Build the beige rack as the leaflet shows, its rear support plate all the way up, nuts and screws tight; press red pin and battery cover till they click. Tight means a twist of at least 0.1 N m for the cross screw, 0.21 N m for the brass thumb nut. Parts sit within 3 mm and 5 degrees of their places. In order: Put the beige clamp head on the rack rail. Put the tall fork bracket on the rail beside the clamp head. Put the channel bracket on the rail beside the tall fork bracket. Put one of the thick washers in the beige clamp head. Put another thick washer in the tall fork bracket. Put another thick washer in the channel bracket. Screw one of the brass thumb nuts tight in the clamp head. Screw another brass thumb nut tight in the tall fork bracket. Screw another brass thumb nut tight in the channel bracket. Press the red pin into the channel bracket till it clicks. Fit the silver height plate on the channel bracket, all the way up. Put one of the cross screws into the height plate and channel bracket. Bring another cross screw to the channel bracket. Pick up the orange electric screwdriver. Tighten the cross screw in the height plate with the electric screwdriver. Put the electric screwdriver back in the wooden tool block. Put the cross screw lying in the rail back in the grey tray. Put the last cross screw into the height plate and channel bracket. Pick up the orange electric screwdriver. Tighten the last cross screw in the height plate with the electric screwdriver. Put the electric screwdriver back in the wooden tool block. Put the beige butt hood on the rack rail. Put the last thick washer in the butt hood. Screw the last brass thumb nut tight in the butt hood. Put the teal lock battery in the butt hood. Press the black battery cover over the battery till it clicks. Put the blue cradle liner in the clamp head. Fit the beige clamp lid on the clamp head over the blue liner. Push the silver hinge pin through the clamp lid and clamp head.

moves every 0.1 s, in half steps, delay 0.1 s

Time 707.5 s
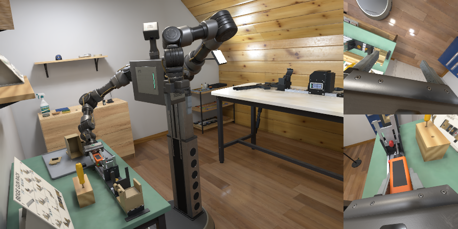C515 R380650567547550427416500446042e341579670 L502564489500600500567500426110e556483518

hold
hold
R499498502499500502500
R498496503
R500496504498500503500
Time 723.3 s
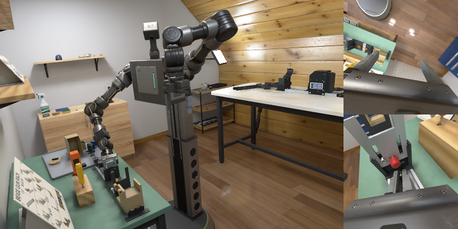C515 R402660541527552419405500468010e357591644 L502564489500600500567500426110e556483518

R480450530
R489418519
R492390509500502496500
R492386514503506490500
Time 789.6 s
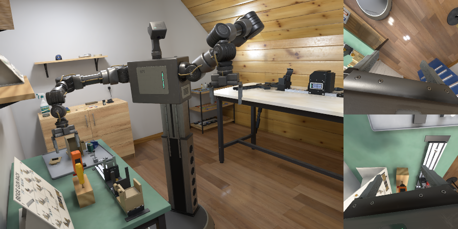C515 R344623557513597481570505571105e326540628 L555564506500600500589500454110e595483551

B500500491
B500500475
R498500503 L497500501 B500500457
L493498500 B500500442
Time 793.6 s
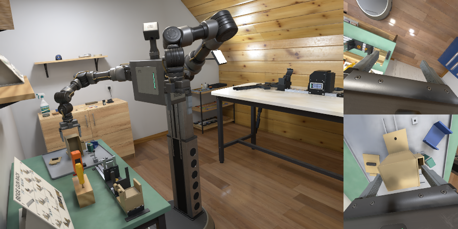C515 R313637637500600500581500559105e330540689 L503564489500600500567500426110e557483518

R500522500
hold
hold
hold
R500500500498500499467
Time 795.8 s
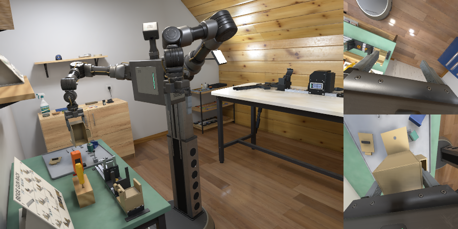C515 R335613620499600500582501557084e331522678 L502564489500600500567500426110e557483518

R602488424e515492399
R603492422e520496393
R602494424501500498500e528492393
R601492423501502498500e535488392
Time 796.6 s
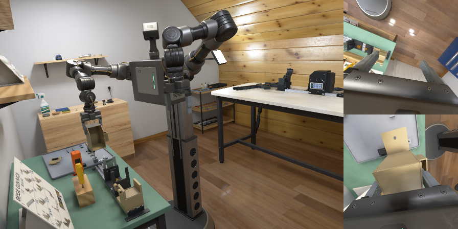C515 R373612591499600500583501555084e341517639 L502564489500600500567500426110e557483518

R599502426e564510403
R591522431500502500500e565526408
R582544438e566540414
R572560448e562552425
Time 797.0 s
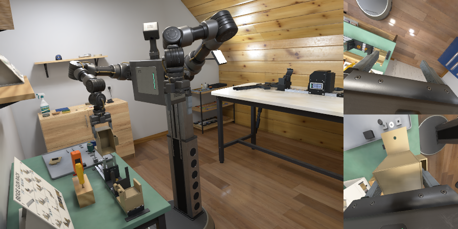C515 R389614578499600500584501554084e353519620 L503564489500600500567500426110e557483518

R558558458e554544442
R545546469
R528528482
hold
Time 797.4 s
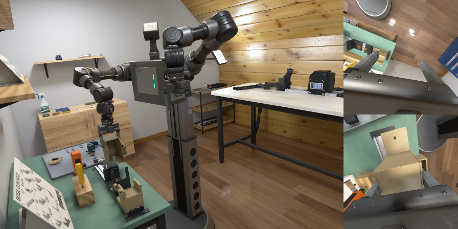C515 R402627568499600500584501554084e364529608 L503564489500600500567500426110e557483518

hold
R498492503
hold
R498494499
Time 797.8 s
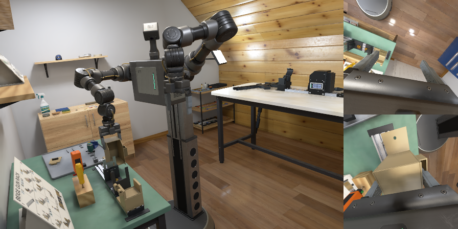C515 R403628568499600500584501554084e365531606 L503564489500600500567500426110e557483518

R488496493503502499500
R474502484
R457506474
R448512466
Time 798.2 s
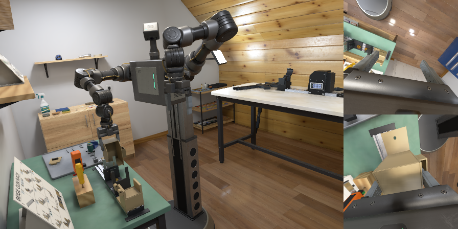C515 R400630566500600501584500553084e365531606 L503564489500600500567500426110e557483518

R450512470
R464514478
R481512489
R495510497
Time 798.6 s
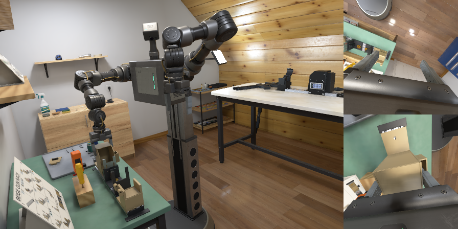C515 R391634560500600501585500553084e365534606 L502564489500600500567500426110e557483518

R502504501
hold
hold
hold
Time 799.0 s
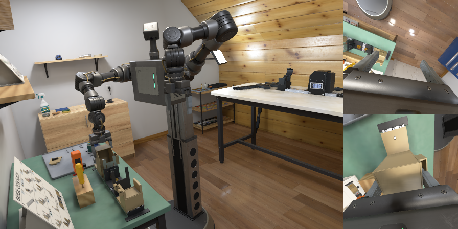C515 R391636560500600501585500553084e365536606 L503564489500600500567500426110e557483518

R502490501501500498500
hold
R502494501
R501502503
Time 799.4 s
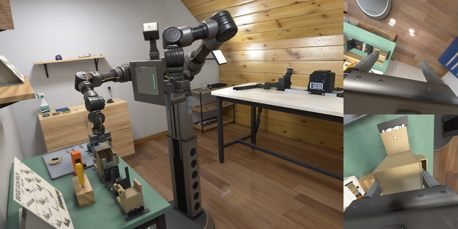C515 R391636560500600501585499553084e365536606 L503564489500600500567500426110e557483518

R501508503
R501508503
R502504501
hold
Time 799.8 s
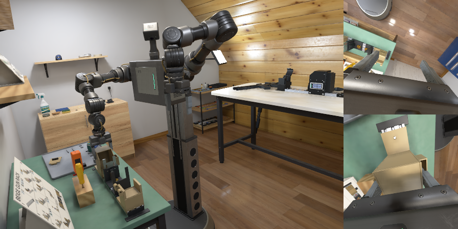C515 R390638560500600501585499553084e365538606 L502564489500600500567500426110e557483518

hold
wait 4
R502494504
hold
hold
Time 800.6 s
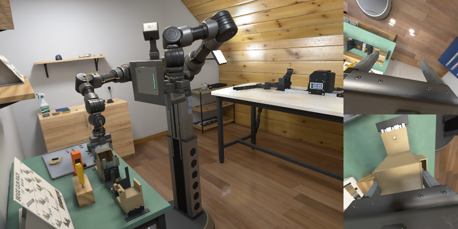C515 R391639560500600500585500553084e365539606 L503564489500600500567500426110e557483518

R501492503503500499500
hold
R501500503502500501514
hold
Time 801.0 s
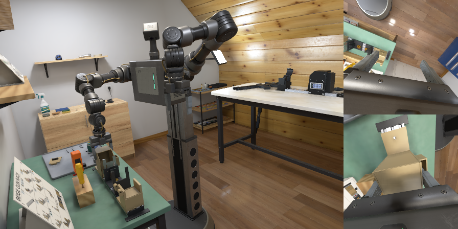C515 R391639560500600500585500553084e365539606 L503564489500600500567500426110e557483518

hold
hold
R500498500
R500482500e502480501
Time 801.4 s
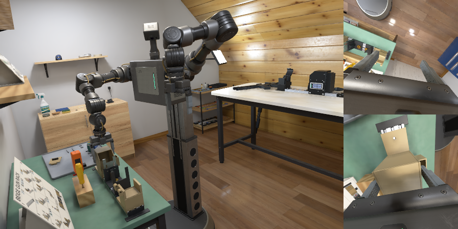C515 R391639560500600500585500553098e365539606 L503564489500600500567500426110e557483518

R500464500
R499444502
R501432503
R498418508500494500500
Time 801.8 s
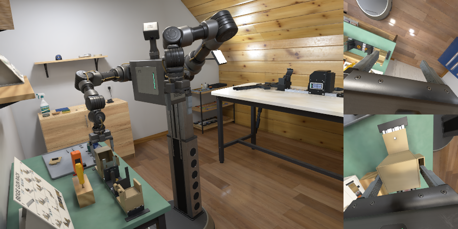C515 R391633560500600501585500553098e365534606 L503564489500600500567500426110e557483518

R492412516499484502500
R478422540497462505500e473424537
R467440562498444508500
R459474578497430510500
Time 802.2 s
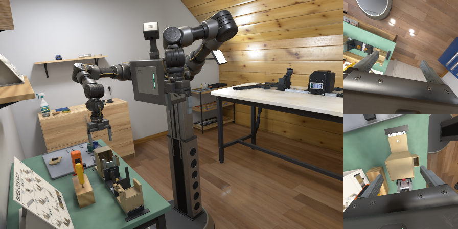C515 R389617563498600499578502562098e361521610 L503564489500600500567500426110e557483518

R458504580498426511500
R456528581499426513500
R458536577501428514500
R458542577502428515500e465510542
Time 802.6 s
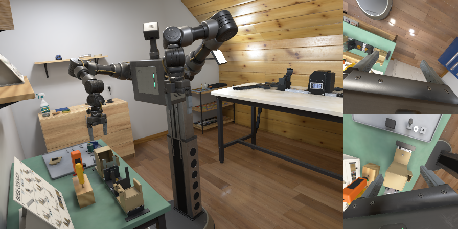C515 R381616578492600495540508591098e353516621 L503564490500600500567500426110e557483518

R460548577502428515500e466518540
R465566570503436514500e472540530
R470586561503444514500e466578533
R472600553504450512500e465606538
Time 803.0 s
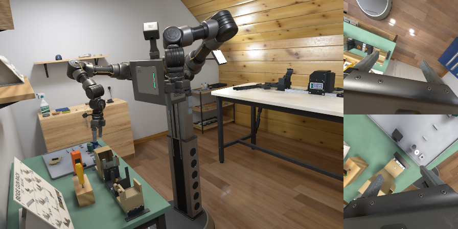C515 R374626593485598491494509599098e346519629 L503564489500600500567500426110e557483518

R472602551504454512500e462620552
R473600549504456512500e470614557
R477592545503460511500e479608562
R483572536504468509500e485582552
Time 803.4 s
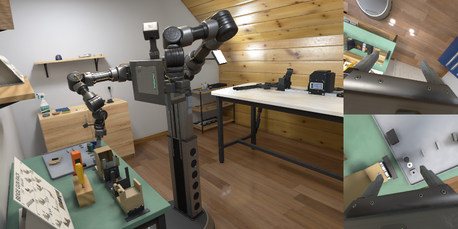C515 R368645603481597488462504593098e340541637 L503564489500600500567500426110e557483518

R486552527502476508500e492554537
R492528514
R497514505
R500502500500500500500
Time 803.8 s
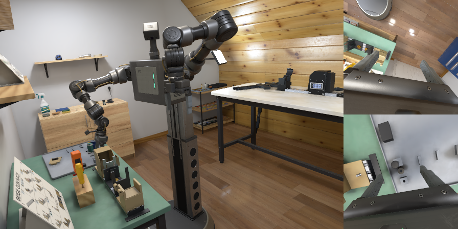C515 R366656608478597486447500585098e338553645 L503564490500600500567500426110e557483518

hold
hold
R500498500500500500460
R500498500500500500460
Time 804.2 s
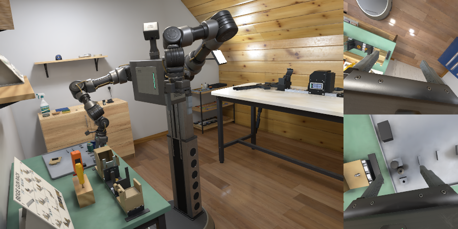C515 R366657608478597486447500585098e338553645 L503564489500600500567500426110e557483518

R500500500500500500460
R500500500
R500500500500500500460
R500500500500500500462
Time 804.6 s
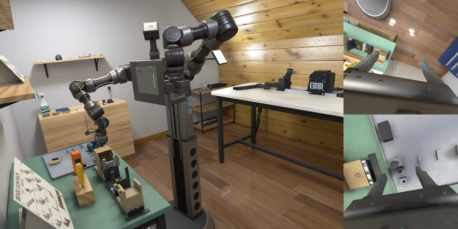C515 R366657608478597486447500585070e338553645 L503564489500600500567500426110e557483518

hold
hold
hold
hold
